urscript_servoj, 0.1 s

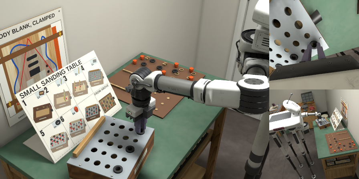R joints -110 103 95 112 80 80 9, 511 373 966, 0 0 -100, -17 -99 0, 19. Torso joints 687. Base. Camera 19 1117 1758, 47 -68 -57, -82 -57 0
servoj([-1.9165, 1.7920, 1.6632, 1.9570, 1.4018, 1.4010, 0.1532])
rq_move(211)
set_torso([0.687])
set_base([0.000, 0.000, 0.0000])

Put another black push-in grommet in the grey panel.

servoj([-1.9168, 1.7960, 1.6575, 1.9587, 1.3966, 1.4039, 0.1515])
